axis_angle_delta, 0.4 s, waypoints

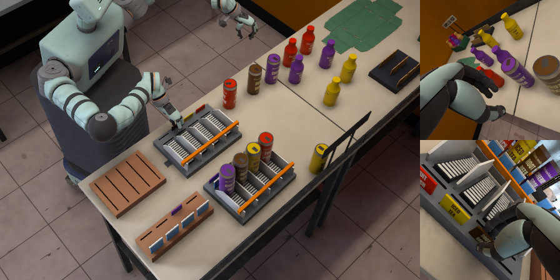R 473 -54 43, 1 1 -100, 96 -26 1, 13, tips 13 27 104, 19 52 105, 4 52 105. L 551 342 213, 0 0 -100, -83 -56 0, 23, tips 13 -22 104, 20 -57 105, 5 -57 105. Base. Camera 1129 -915 1511, -29 49 -82, 86 51 0

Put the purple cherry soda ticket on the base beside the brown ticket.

right position: 0.0 0.0 0.7; gripper: 1.7; thumb: 0.0 -0.4 0.1; index: 0.0 0.3 0.1; middle: 0.1 0.3 0.1
left position: 0.0 0.0 0.0; rotation: 0.33 -0.34 -0.88 0.1; gripper: 2.3; thumb: 0.0 0.1 0.0; index: 0.0 0.0 0.0; middle: -0.1 0.0 0.0
base: 0.0 0.0 0.0
